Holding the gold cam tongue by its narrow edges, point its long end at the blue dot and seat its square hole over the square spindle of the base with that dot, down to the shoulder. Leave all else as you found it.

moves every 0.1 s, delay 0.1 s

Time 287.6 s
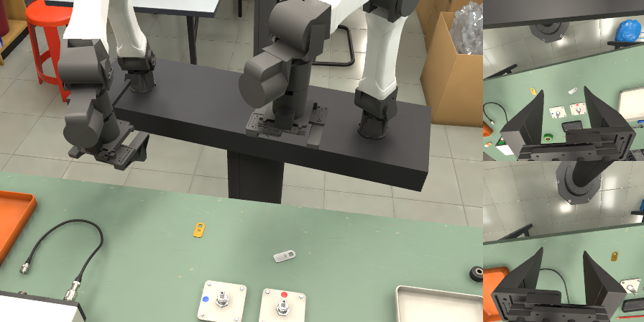C544 R440672433501600500596499471075 L523649420500600500595500470075

hold
L491503497498500501500
L477508491495499501500
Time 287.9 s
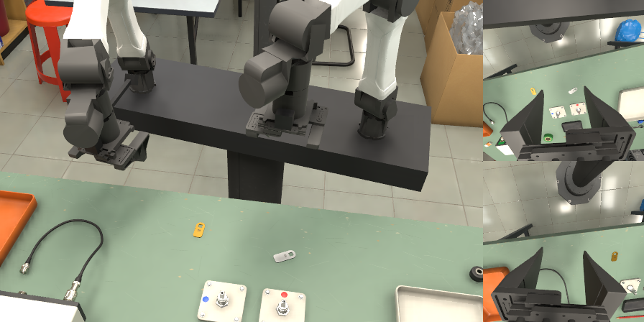C544 R440672433501600500596499471075 L522649420500600499595500470075

L463514485491498502500
L456520482487498503500
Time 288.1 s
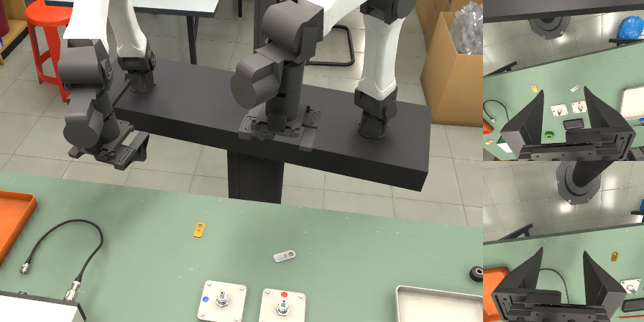C544 R440672433501600500596499471075 L516651417499600494596499471075

L453526481485498504500
L453531481483498504460
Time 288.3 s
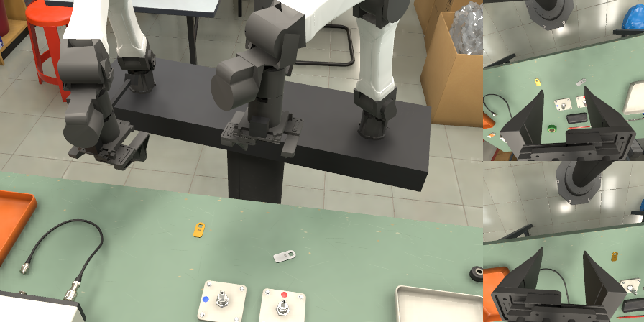C544 R440672433501600500596499471075 L508656414497599484596499472075

L455535482482497504460
L457539483482497503463
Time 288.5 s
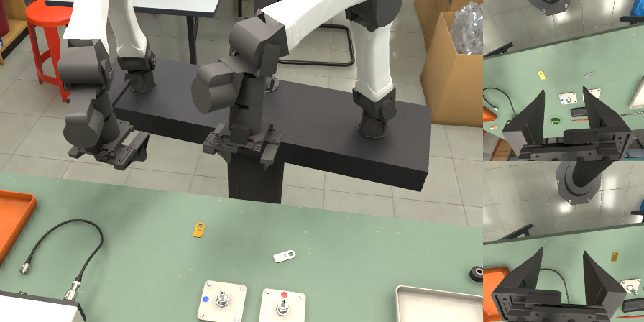C544 R440672433501600500596499471075 L499662410495596473596498474049

L459541485482497503500
L462543486482497503500
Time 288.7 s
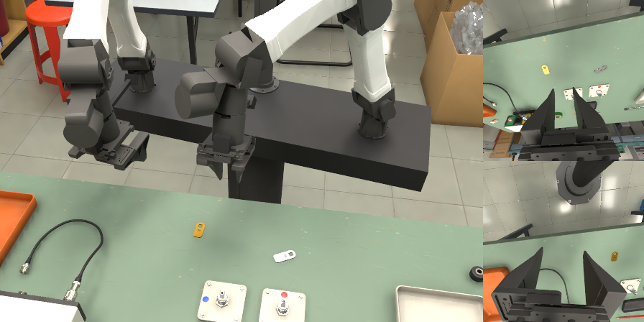C544 R440672433501600500596499471075 L491670407493592462597497476034

L466544488483497503500
L473544490485497503500
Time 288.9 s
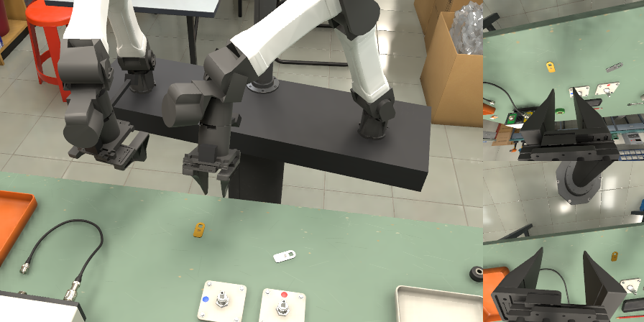C544 R440672433501600500596499471075 L484678404492587451597496478034

L481538492489498502500
L487532494
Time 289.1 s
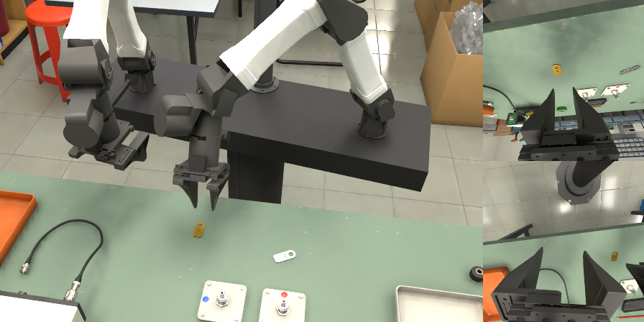C544 R440672433501600500596499471075 L480685403492583445598496479034

L492521496498499500500
L497511498
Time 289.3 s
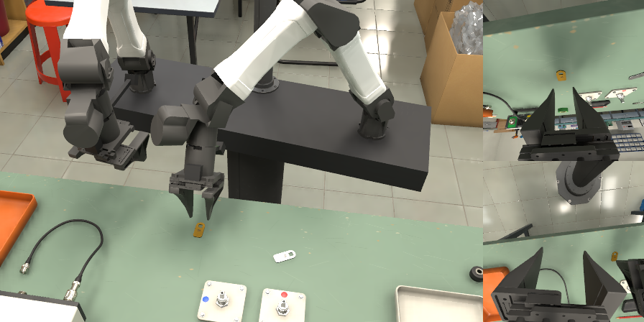C544 R440672433501600500596499471075 L479690402492582444598496480034

hold
L499501499
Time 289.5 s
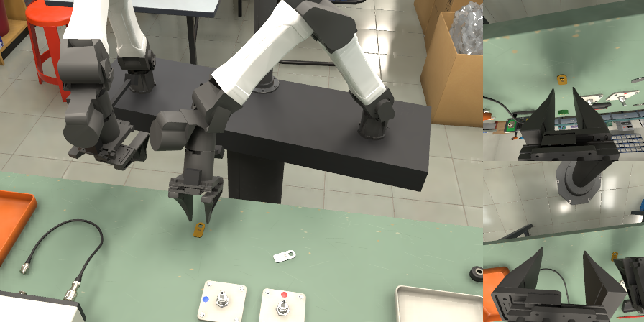C544 R440672433501600500596499471075 L479691402492582444598495480034

hold
L499504498499499501500
L499510498
L500514499499499501500
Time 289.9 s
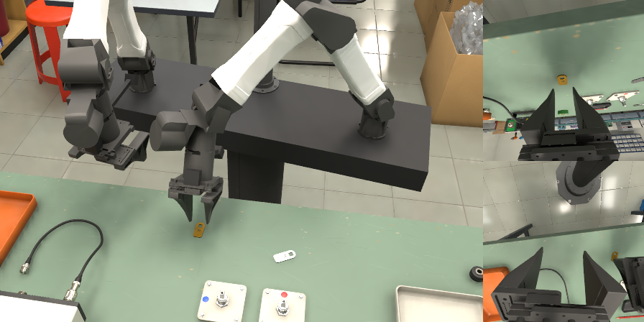C544 R440672433501600500596499471075 L478692402492582444598496480034

L500514500
L500512500
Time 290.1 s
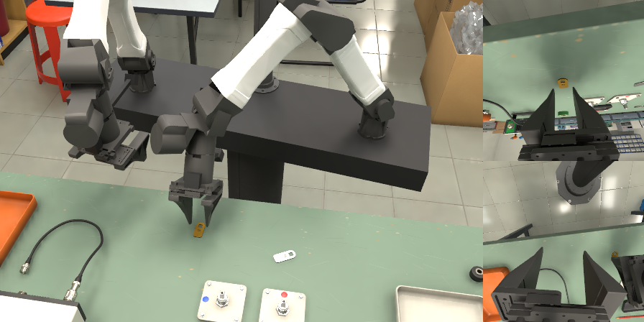C544 R440672433501600500596499471075 L478694402492582443598496480034

L501510501
L502507501499499500466
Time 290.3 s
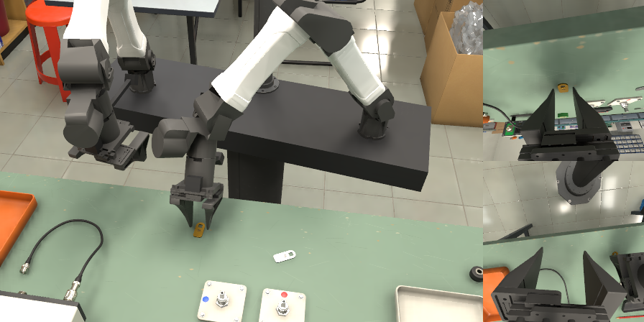C544 R440672433501600500596499471075 L478696402492582443598496480034

hold
hold
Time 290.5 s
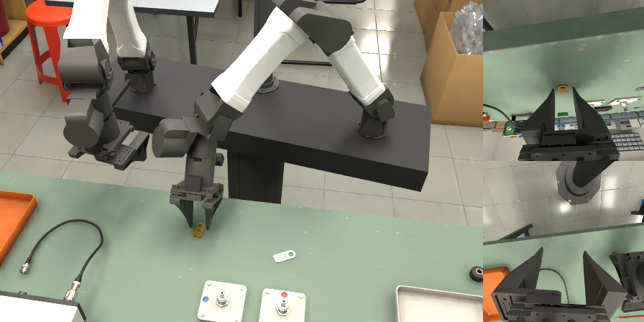C544 R440672433501600500596499471075 L478696402491581442598497481018

L503506503502500499500
hold
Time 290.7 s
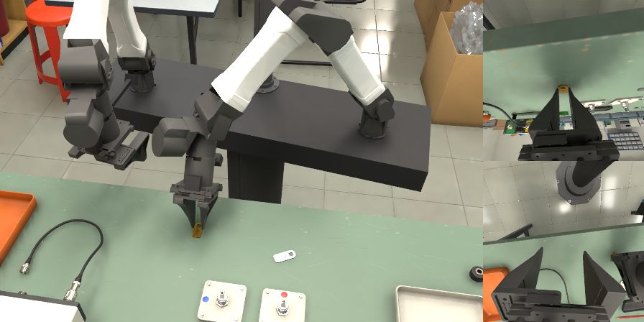C544 R440672433501600500596499471075 L478696402491581441598497481018

hold
L504493499502502499500
L505479494502506499500
L506469483501517500500
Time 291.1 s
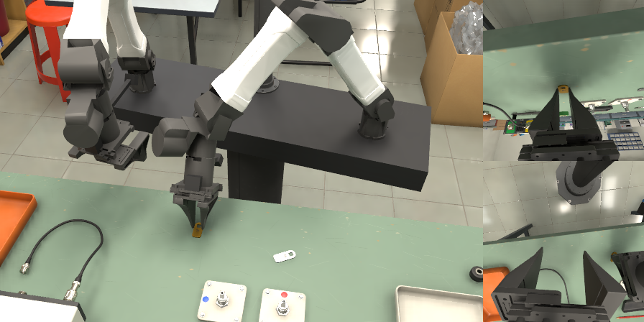C544 R440672433501600500596499471075 L479695402491581442598496479018

L505467473500527502500
L506474468500534502500
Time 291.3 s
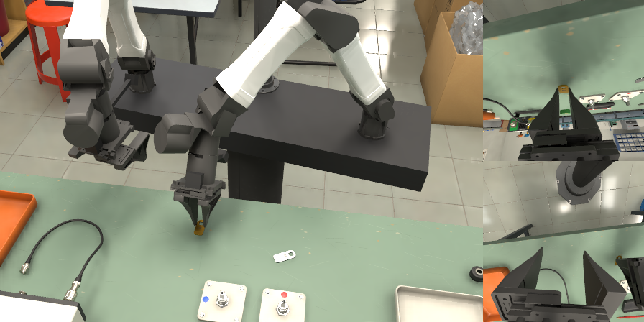C544 R440672433501600500596499471075 L480689398484582444595497468018

L506481467500536502500
L507487467500536502500
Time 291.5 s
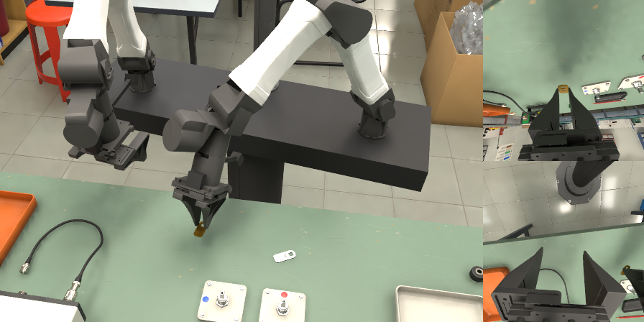C544 R440672433501600500596499471075 L481684392471582450585498447018

L508490467500536502500
L506490467499537503500
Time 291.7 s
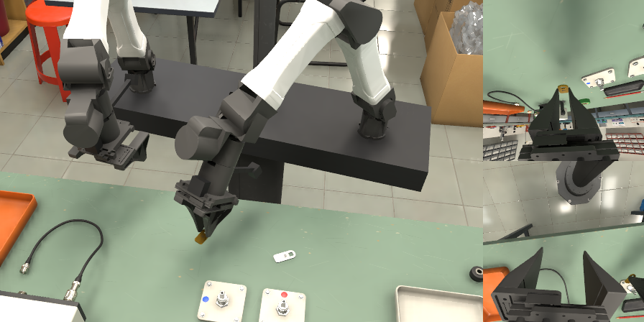C544 R440672433501600500596499471075 L483683386460582459571499429018

L505494468500536502500
L506498470501536501500
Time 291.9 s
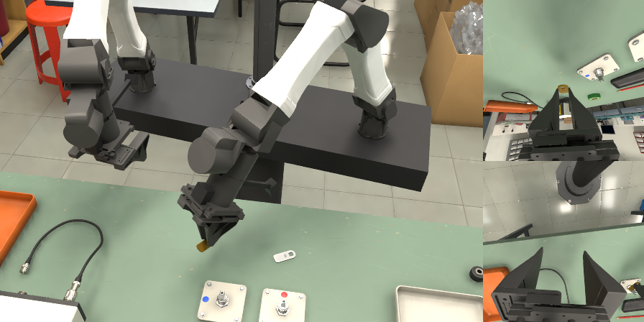C544 R440672433501600500596499471075 L484681380449580469552499414018

L508501471501536501500
L509503473501535501500
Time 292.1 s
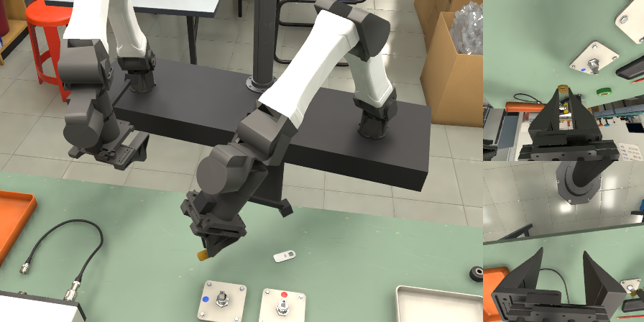C544 R440672433501600500596499471075 L485680374443580482530500405018

L509504475501533501500
L508505479502527501500
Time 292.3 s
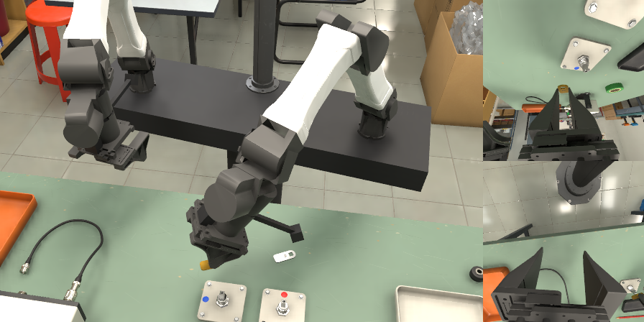C544 R440672433501600500596499471075 L486681370441580492513500401018

L506506484502520501500
L505509487501512501500
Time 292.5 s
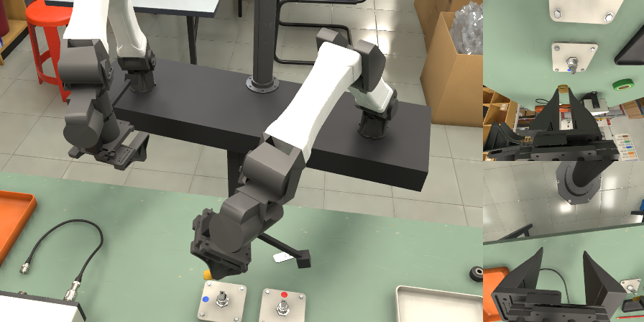C544 R440672433501600500596499471075 L488681365440580506491501400018

L504511489501506501500
L502508492
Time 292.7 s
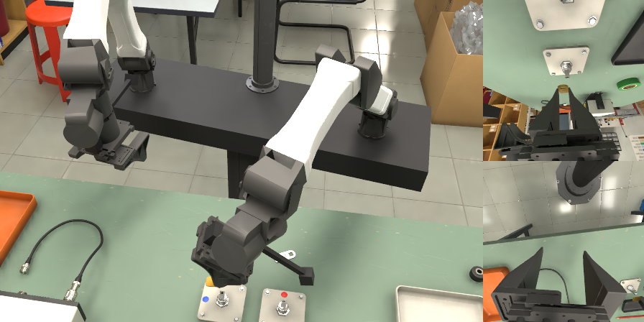C544 R440672433501600500596499471075 L490683362440580511485502401018

L500504497
L500501499500501501500
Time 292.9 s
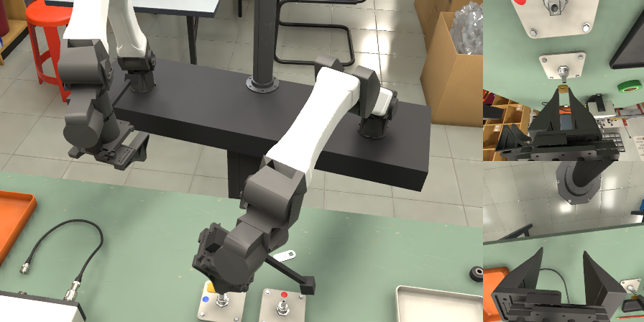C544 R440672433501600500596499471075 L490684361440580511484502401018

hold
hold
L498504501500500500500
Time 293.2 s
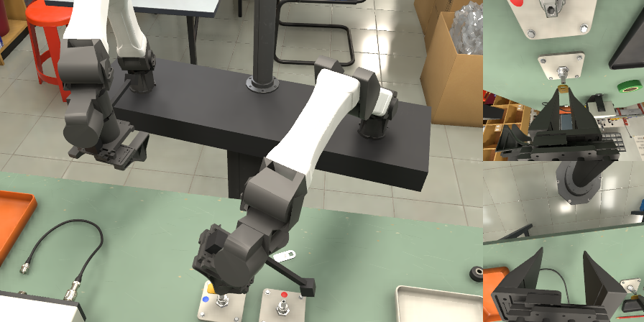C544 R440672433501600500596499471075 L490684361440579512483502401018

L497507501500500499500
L498508499
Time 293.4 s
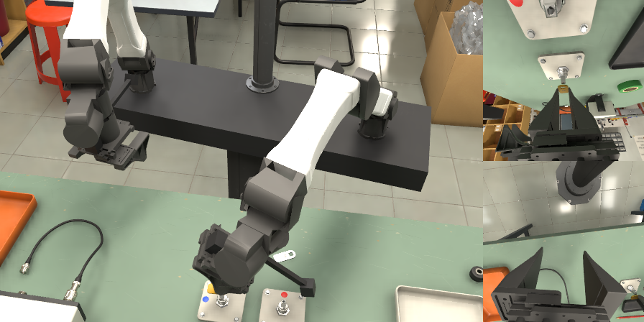C544 R440672433501600500596499471075 L489685361440579512483502401018

L498507499
L499506499
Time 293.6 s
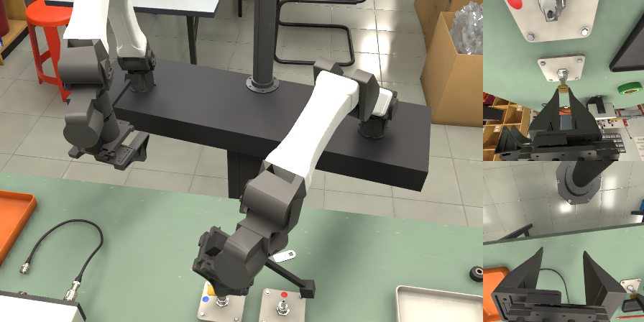C544 R440672433501600500596499471075 L489686361441580512483502401018

L500507500
L501508501
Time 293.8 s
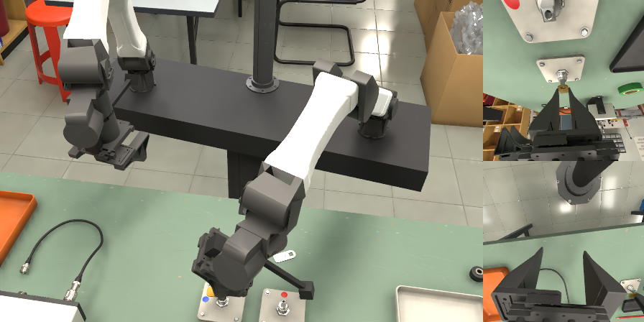C544 R440672433501600500596499471075 L489687361440579512483502401018

L502509500
hold
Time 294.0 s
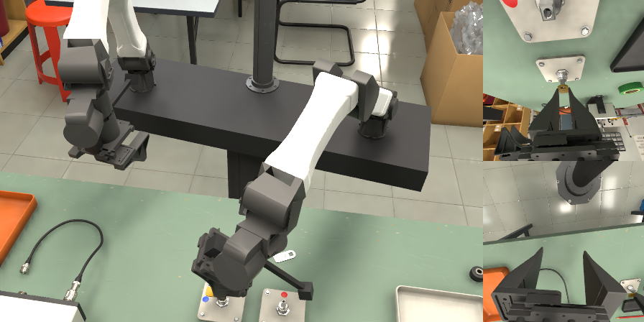C544 R440672433501600500596499471075 L489687361440579512483502401018

hold
L502507500500500499500
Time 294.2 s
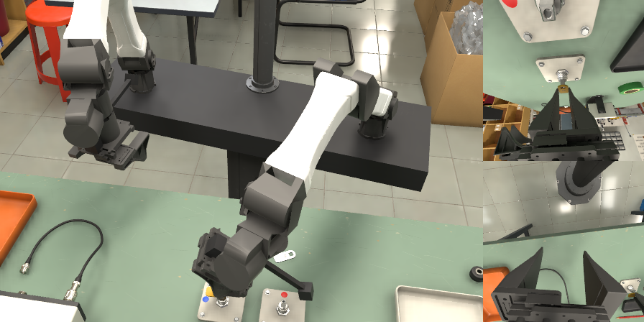C544 R440672433501600500596499471075 L489687361440579512483502401018

L502507501
L503509502500500499500
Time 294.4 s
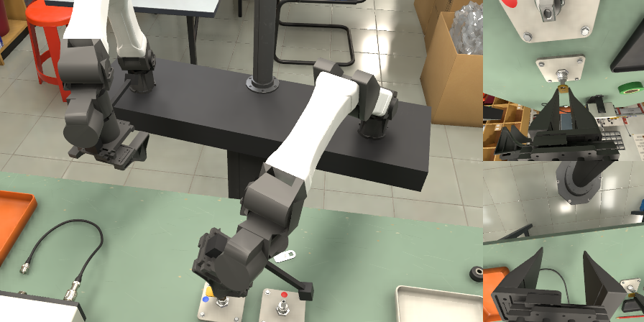C544 R440672433501600500596499471075 L489687361439578512483502401018

hold
L503510502
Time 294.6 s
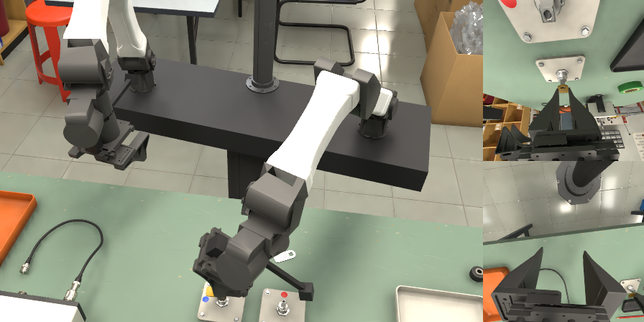C544 R440672433501600500596499471075 L489687361438578511483501401018

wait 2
L502502501500501498500
L501495501
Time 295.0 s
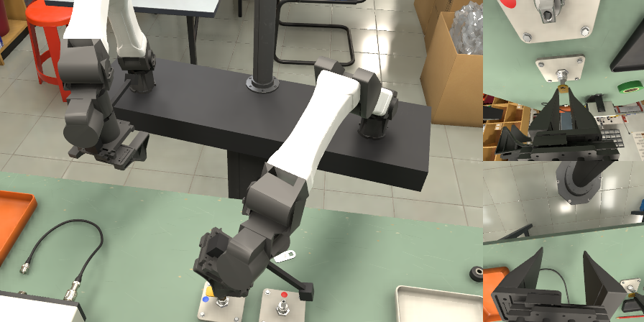C544 R440672433501600500596499471075 L489687361438578511483501401018

L501494501
L502497499500501499500
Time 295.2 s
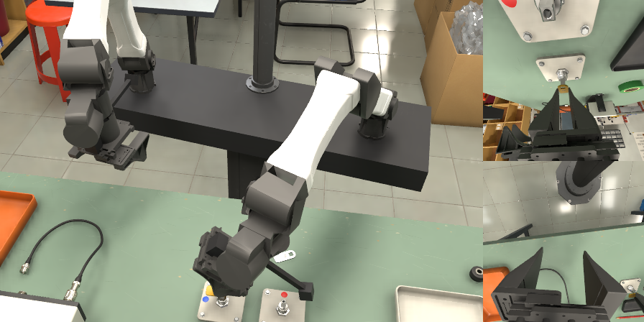C544 R440672433501600500596499471075 L489685362439578512482501402018

L502502499
L500504500
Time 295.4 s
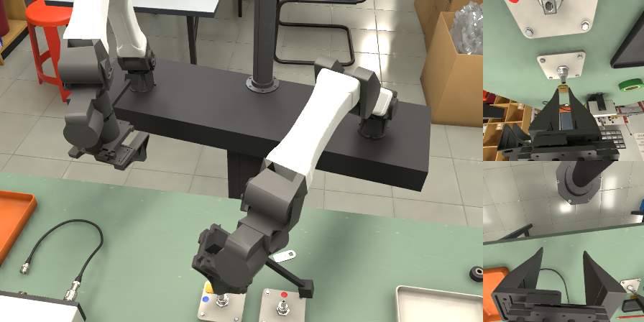C544 R440672433501600500596499471075 L489685361439578512482501402018

hold
L501504500
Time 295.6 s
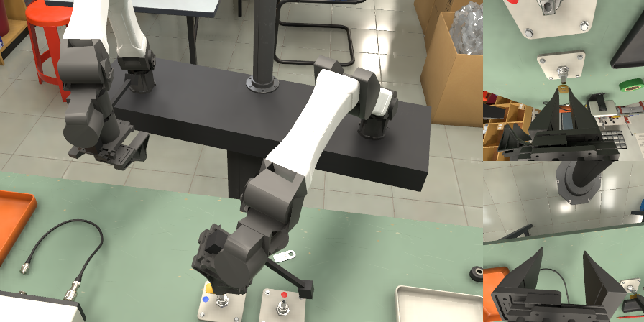C544 R440672433501600500596499471075 L489685361439578513482501402018

hold
hold
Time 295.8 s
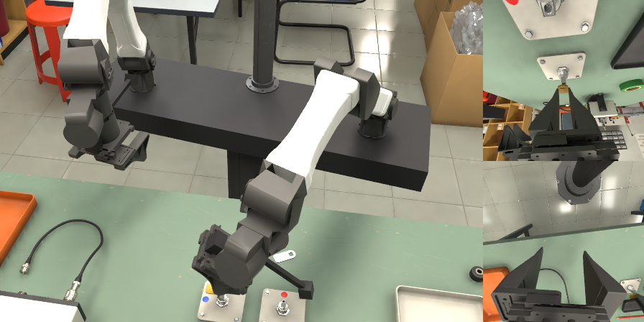C544 R440672433501600500596499471075 L489686362439578513482502402018

L501503498
L502504496
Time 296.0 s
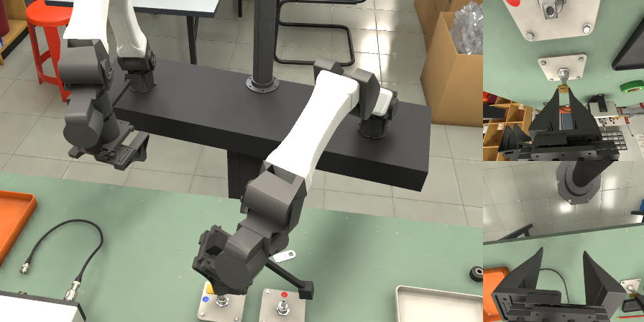C544 R440672433501600500596499471075 L489686362439578513482502402018

L501506497500500500500
L501506498
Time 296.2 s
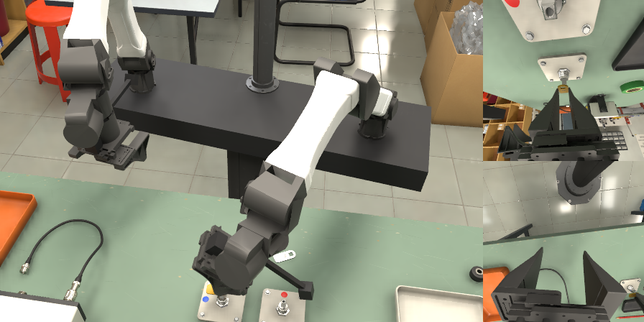C544 R440672433501600500596499471075 L489686361439578513482502402018

L501507499
L501508499
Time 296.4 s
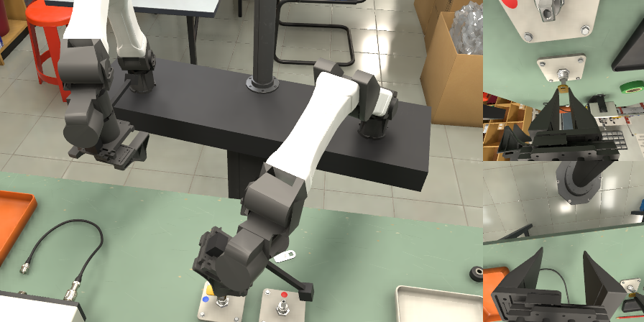C544 R440672433501600500596499471075 L489687361439578513482502402018

L502509498
hold
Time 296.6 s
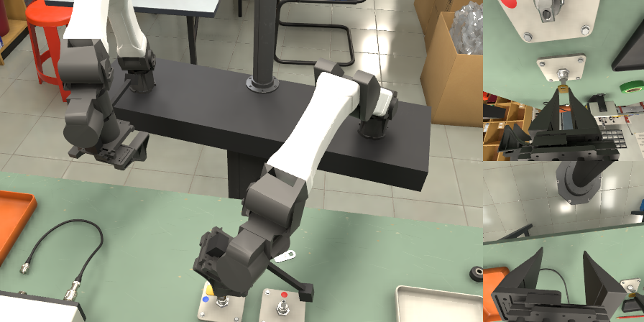C544 R440672433501600500596499471075 L489687361438577514481502402018

hold
L504505496
L506503495
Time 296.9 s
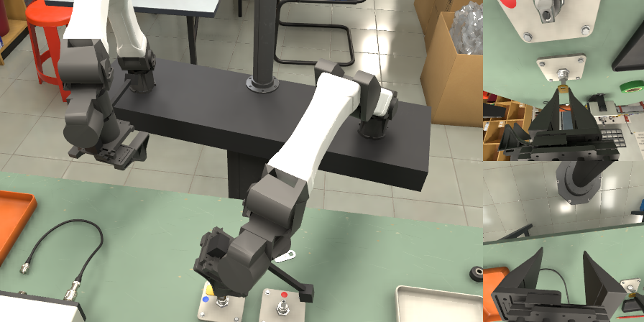C544 R440672433501600500596499471075 L489687361438577514482503402018

L505502494
hold
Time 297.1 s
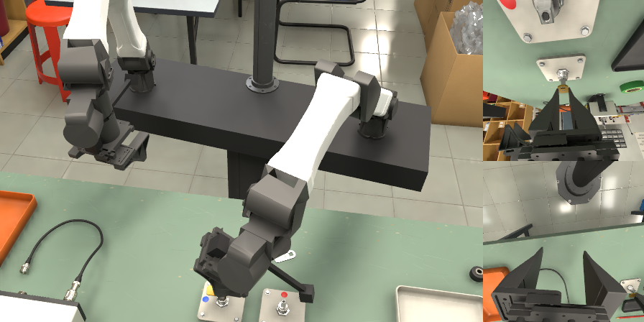C544 R440672433501600500596499471075 L490687361438577514482502402018

L504504495
L504505497
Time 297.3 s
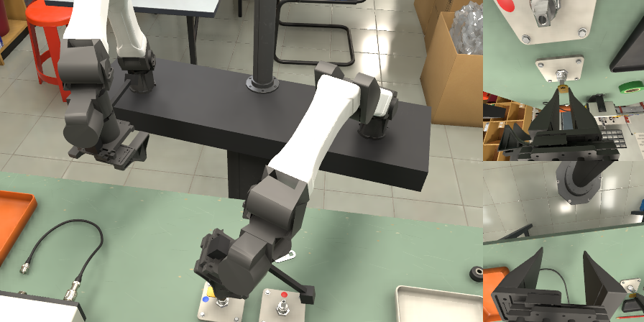C544 R440672433501600500596499471075 L490686360438577513482502402018

L503506499
L502508500
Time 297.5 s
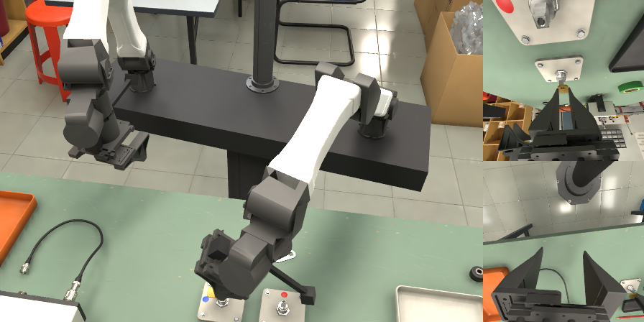C544 R440672433501600500596499471075 L490686360438577513482502402018

L502508500
hold
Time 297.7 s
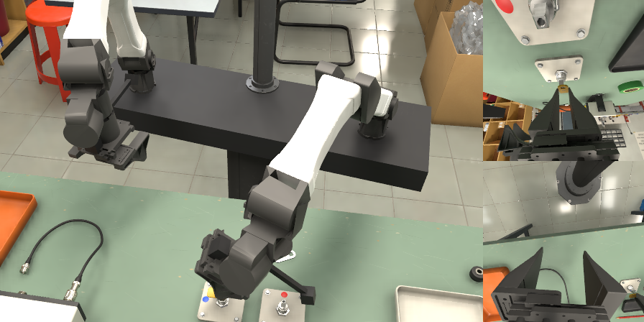C544 R440672433501600500596499471075 L490687360438577513481502402018

L503507499
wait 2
L502501499
L501496499498499497500
